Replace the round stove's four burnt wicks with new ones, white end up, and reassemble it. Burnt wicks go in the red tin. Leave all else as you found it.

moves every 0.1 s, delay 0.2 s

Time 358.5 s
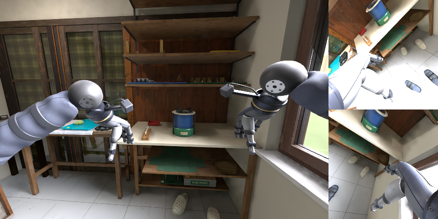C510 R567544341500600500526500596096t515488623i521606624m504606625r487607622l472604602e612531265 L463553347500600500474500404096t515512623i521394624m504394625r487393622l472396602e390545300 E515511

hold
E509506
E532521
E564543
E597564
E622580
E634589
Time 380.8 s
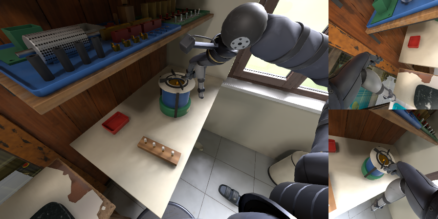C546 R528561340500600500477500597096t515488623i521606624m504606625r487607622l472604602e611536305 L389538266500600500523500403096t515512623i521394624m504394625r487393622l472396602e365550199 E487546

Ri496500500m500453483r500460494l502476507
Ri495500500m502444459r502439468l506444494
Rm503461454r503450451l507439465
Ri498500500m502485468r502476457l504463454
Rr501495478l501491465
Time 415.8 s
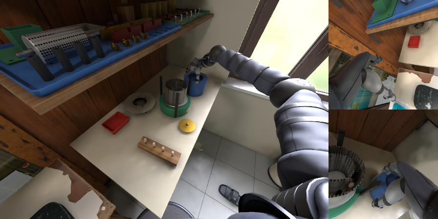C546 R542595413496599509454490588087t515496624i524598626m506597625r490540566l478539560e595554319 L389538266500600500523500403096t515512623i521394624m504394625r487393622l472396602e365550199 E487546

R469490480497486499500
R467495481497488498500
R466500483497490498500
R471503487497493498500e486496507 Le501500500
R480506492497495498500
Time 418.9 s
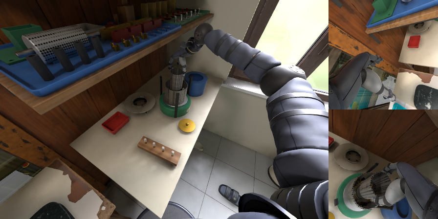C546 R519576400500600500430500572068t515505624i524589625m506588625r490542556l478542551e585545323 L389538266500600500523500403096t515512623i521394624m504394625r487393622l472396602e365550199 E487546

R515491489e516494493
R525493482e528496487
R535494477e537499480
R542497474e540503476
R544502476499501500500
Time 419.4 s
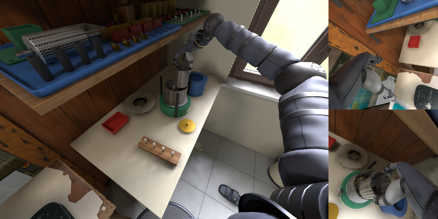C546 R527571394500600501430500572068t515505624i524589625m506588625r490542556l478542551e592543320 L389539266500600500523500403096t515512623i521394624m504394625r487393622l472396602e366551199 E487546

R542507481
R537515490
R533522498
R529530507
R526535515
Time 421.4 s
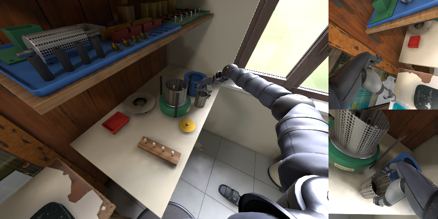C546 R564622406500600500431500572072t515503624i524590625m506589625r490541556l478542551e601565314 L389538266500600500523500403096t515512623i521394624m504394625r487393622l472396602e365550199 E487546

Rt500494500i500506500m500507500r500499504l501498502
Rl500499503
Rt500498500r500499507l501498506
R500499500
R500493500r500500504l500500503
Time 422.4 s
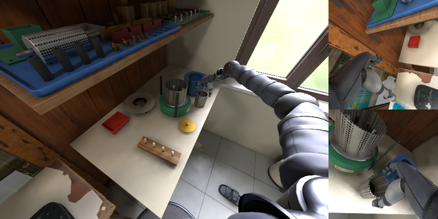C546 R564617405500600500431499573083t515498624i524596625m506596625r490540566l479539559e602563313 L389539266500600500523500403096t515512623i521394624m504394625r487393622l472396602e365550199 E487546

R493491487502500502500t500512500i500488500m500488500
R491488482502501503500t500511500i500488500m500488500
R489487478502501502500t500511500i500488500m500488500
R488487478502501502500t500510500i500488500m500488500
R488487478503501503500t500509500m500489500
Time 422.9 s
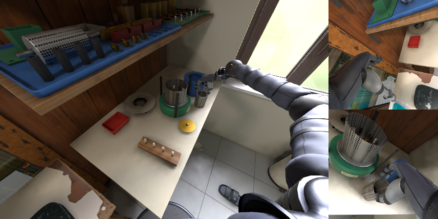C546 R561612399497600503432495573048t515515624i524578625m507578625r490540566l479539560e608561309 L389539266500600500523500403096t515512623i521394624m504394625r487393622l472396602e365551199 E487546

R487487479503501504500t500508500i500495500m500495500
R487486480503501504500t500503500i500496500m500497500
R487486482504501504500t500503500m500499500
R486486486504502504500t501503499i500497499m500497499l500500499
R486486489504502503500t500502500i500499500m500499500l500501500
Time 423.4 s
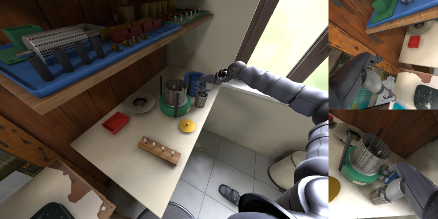C546 R553604387490599511435485574025t515526624i524566626m506566625r490540566l479539560e618558299 L389539266500600500523500403096t515512623i521394624m504394625r487393622l472396602e365551199 E487546

R485487493504502503500
R484488496504502504500
R482488499504502504500e499496502
R479489500504501504500
R476490502504501504500l500499500
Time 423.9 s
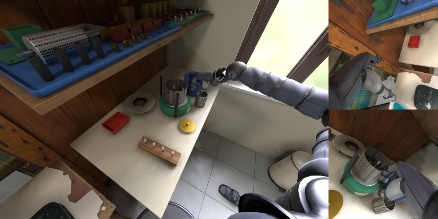C546 R545597383485597519439476575022t515528624i524565626m506565625r490540566l479540560e620557297 L389539266500600500523500403096t515512623i521394624m504394625r487393622l472396602e365550199 E487546

R476491504504502503500
R478493505504502503500
R482496504504501503500
R488499503504501503500
R493501502503501502500
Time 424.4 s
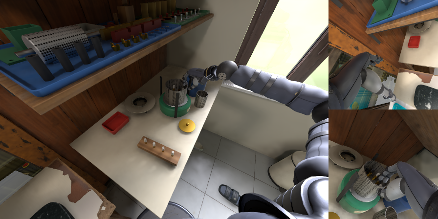C546 R532592385479594527443466575022t515528624i524565626m506565625r490540566l478539560e616557301 L389538266500600500523500403096t515512623i521394624m504394625r487393622l472396602e365550199 E487546

hold
R500500500
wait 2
R500508500
R500516500
R500519500
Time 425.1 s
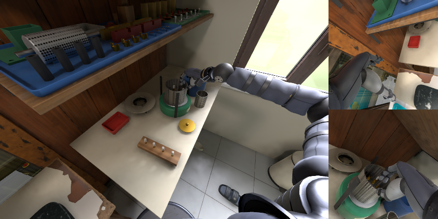C546 R529592386478593530444463574022t515528624i524565626m506565625r490540566l478539560e615558302 L389538266500600500523500403096t515512623i521394624m504394625r487393622l472396602e365550199 E487546

R500519500t500504500i500495500m500496500
R500518499t500505500m500495500
R500515499t500505500i500494500m500495500
R500509499t500505500i500494500m500495500
R500503500t500505500i500494500m500495500
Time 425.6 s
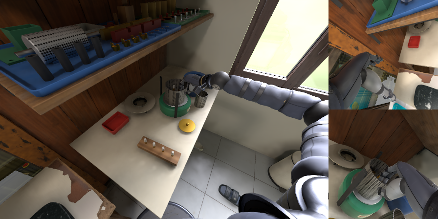C546 R529601386478593530444463574016t515531624i524561626m506562625r490540566l478539560e615561302 L389538266500600500523500403096t515512623i521394624m504394625r487393622l472396602e365550199 E487546

Rt500505500i500494500m500495500
Rt500505500i500495500m500495500
Rt500505500i499499499m500495500
Rt500505498i499495498m500498499
Rt501514494i498491496m499495496r500500498l501501498
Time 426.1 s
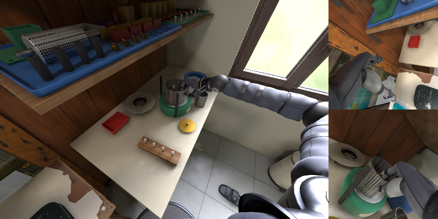C546 R529604386478593530444463574003t515537625i525555626m506555626r490540566l478539560e615562302 L389538266500600500523500403096t515512623i521394624m504394625r487393622l472396602e365550199 E487546

Rt503521490i497488495m499491494r500500497
R500498500t503522490i497488495m499490494r500500497l501501497
R500491499t503521491r500500497
R500483499i497488495r500500497l501500498e501492500
R500473500r500500497l500500498e502487500
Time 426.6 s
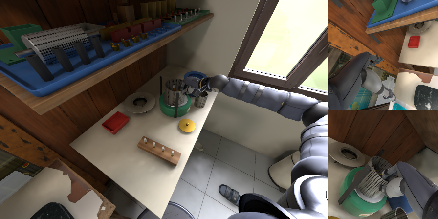C546 R529604386478593530444463574000t515540624i524553625m507554625r490540563l479540557e615562302 L389538266500600500523500403096t515512623i521394624m504394625r487393622l472396602e365550199 E487546

R500467500r500500497l500500498
R500465500
R499465500r500501497l500501498
R495469497500497501500
R488473494500495501500
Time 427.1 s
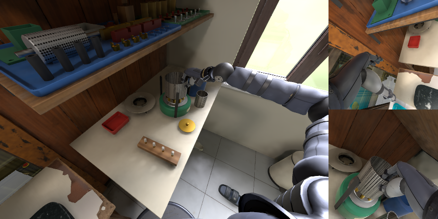C546 R529589386478593530444463574000t515540624i524553625m507554625r490540560l479540554e615557302 L389538266500600500523500403096t515512623i521394624m504394625r487393622l472396602e365550199 E487546

R480480490501493500500r500501498l500501498
R472488485501491500500
R467497480500489500500
R465507476500487500500r499502499e492499508
R468519472500485500500e493505506
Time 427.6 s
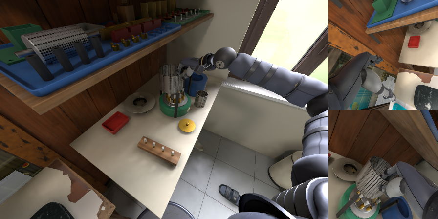C546 R520577382474593528437462568000t515540624i524552625m507554625r490541556l478542551e612553305 L389538266500600500523500403096t515512623i521394624m504394625r487393622l472396602e365550199 E487546

R473528470500483501500e496511503
R480536470500483501500
R487540472500485501500
R492545474500487500500
R496547478500488500500
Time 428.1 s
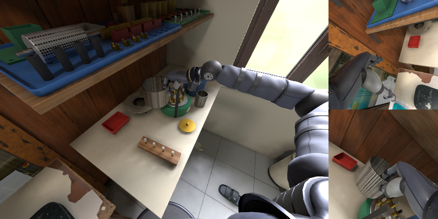C546 R503591364467593518419462544000t515540624i524552625m507554625r490543556l478542551e610559308 L389538266500600500523500403096t515512623i521394624m504394625r487393622l472396602e365550199 E487546

R498548484500490501500
R499547490500492501500e497518498
R500538495500495500500
R500527498500497500500
R500517499
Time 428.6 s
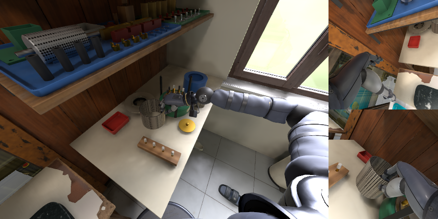C546 R501617355464593511412462528000t515540624i524552625m507554625r490543556l478542551e608570306 L389538266500600500523500403096t515512623i521394624m504394625r487393622l472396602e365550199 E487546

R500510499t503516494i497492497m499492496
R500505500t501505498i499497499m500497499
Rt500499500i500501500m500501500
R501501500t500498500i501502500m500502500
Rt500497500i500503500m500503500
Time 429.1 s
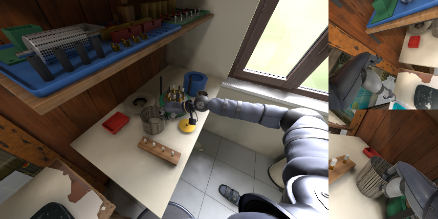C546 R501625355464593511411462526000t515540624i524553625m507554625r490543556l478542551e608573306 L389539266500600500524500403096t515512623i521394624m504394625r487393622l472396602e365550199 E487546

Rt500496500i500504500m500504500
R500500500t500491501i500510500m500509500r500498504l501498502
Ri500509500r500499504l500499503
Rr500498507l501498506
Ri499502500
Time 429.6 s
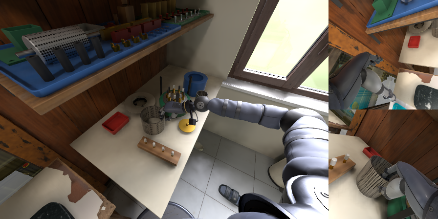C546 R502625355464593511411462527011t515534624i524559626m507560625r490542556l478541551e608573306 L389539266500600500523500403096t515512623i521394624m504394625r487393622l472396602e365550199 E487546

Rr500500504l500500502
R500495500r500500502l500500502
R500488500r500500502
R500480500
R500474500r500500502l501500501
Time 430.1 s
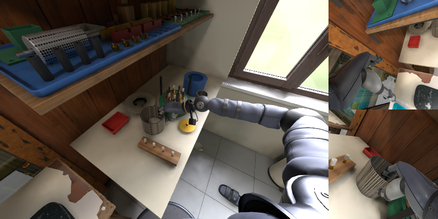C546 R501624355464593511411462526022t515528625i524565625m507565625r490541564l478540557e608573306 L389539266500600500523500403096t515512623i521394624m504394625r487393622l472396602e365550199 E487546

R499469504500499499500l501500501
R498467510500498497500
R497466520499498496500e488484514
R496467531498499495500
R497470539498501495500
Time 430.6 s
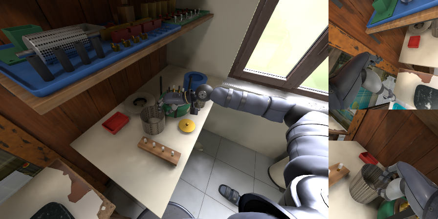C546 R501609357466593510410464525022t515528625i524565625m507565625r490541566l479539559e608567308 L389539266500600500523500403096t515512623i521394624m504394625r487393622l472396602e365550199 E487546

R500477543498503495500
R504487546498506494500
R508496547498509493500e475490515
R510506546498511492500e475489514
R509515544497511491500
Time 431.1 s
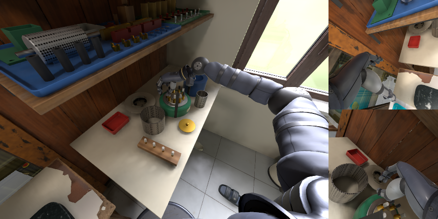C546 R502596381477597507408476532022t515528625i524565625m507565625r490541566l479539559e592559320 L389538266500600500523500403096t515512623i521394624m504394625r487393622l472396602e365550199 E487546

R507519536497511492500
R504517524497510492500
R503512512498506494500
R501505504
hold
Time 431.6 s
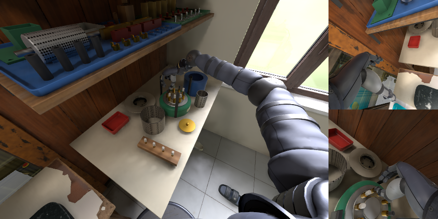C546 R506602399492600504413491549022t515528625i524565625m507565625r490541566l479539559e581557325 L389538266500600500523500403096t515512623i521394624m504394625r487393622l472396602e365550199 E487546

hold
hold
R500507500
R500514500500501500500t500506500i500495500m500496500
R500516500m500495500
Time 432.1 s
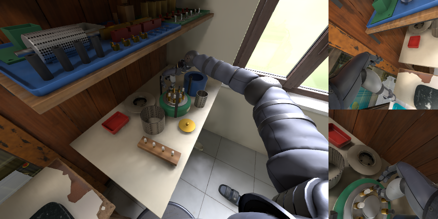C546 R506604400494600504414493550022t515528625i524565625m507565625r490541566l479539559e579558325 L389538266500600500523500403096t515512623i521394624m504394625r487393622l472396602e365550199 E487546

R500514499t500506500i500494500m500495500
R500508499t500506500i500494500m500495500
Rt500506500i500494500m500495500
Rt500506500i500494500m500495500
R500500500t500503499i500498499m499499499
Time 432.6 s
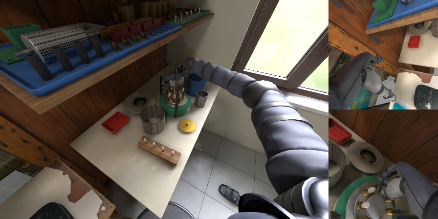C546 R506610400494600504414493551009t515535625i524558626m507560625r490541566l479539559e579561325 L389538266500600500523500403096t515512623i521394624m504394625r487393622l472396602e365550199 E487546

Rt501509497i499497498m499497498r500500499l500500499
Rt502514494i499495497m499494496r500500497l500500497
Rt502516494i498493498m500492497
Rr500500497
R500498500m500493497r500500497l501501498
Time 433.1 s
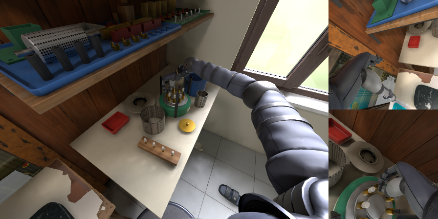C546 R506611400494600504414493551004t515538625i524555625m506558625r490541565l479539558e579561325 L389538266500600500523500403096t515512623i521394624m504394625r487393622l472396602e365550199 E487546

R500492500i499493497l501501498
R500484500r500500497l501501498
R500481500l500500498
R498482499501502501500i498495498r500501497l500500498e503489500
R490488494502505502500e507489498
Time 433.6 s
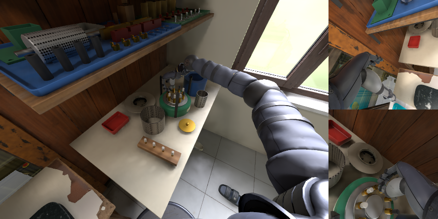C546 R506606400494600504414493551003t515538624i524554625m506558625r490541560l479540554e579558325 L389538266500600500523500403096t515512623i521394624m504394625r487393622l472396602e365550199 E487546

R481496488502508503500r500501497l500501498
R470503481503510505500
R460506476504510506500
R454509474505511506500t501514495r500501499l500501499
R452511475506512506500
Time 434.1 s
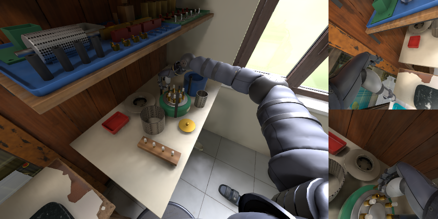C546 R495603394489599509422485561003t515538624i524555625m506558625r490542557l478541552e581555325 L389538266500600500523500403096t515512623i521394624m504394625r487393622l472396602e365550199 E487546

R452514476506512507500
R452515478507513508500
R453516480509514508500
R453516481510514507500
R452516479511514507500e453534496
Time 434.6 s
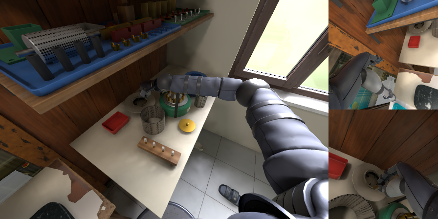C546 R469610381480595525441468574003t515538624i524555625m506558625r490542556l478542551e568566327 L389538266500600500523500403096t515512623i521394624m504394625r487393622l472396602e365550199 E487546

R452516478511514506500
R453515475510513505500
R455514473510512505500e444525483
R457513472510511504500e444519479
R460512473509510503500e446516475
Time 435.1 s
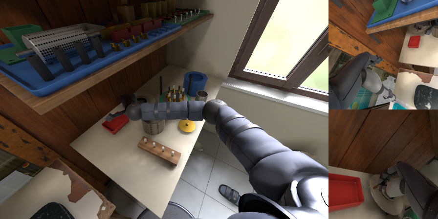C546 R445618370479587545463450579003t515538624i524555625m506558625r490542556l478542551e545581323 L389538266500600500524500403096t515512623i521394624m504394625r487393622l472396602e365550199 E487546

R470510478508509502500
R482508485506507501500
R492504494504504501500e486509488
R498501499
hold
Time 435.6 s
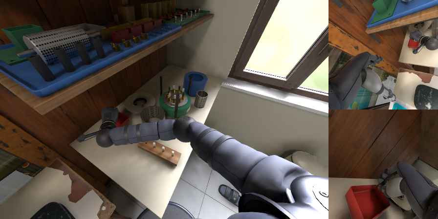C546 R426624358484577561480437575003t515538624i524555625m506558625r490542556l478542551e520589311 L389539266500600500524500403096t515512623i521394624m504394625r487393622l472396602e366551199 E487546

hold
R501509499
R501518499t501511496i499495498m500494497
R501521499t500504499i500498499m500498499e500513491
R501518500t500499500i500501500m500501500e500515489
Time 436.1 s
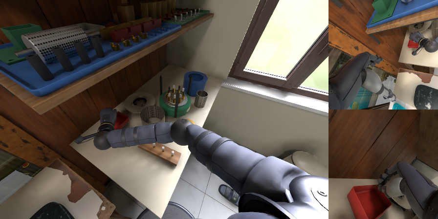C546 R426625358484576563481435574003t515538624i524555625m506558625r490542556l478542551e518591310 L389538266500600500523500403096t515512623i521394624m504394625r487393622l472396602e365550199 E487546

R501511500t500498500i500502500m500502500
Rt500497500i500504500m500503500
Rt500496500i500504500m500504500
Rt500492500i500508500m500507500r500500503l500498504
Rm500504500r500499504l500499503
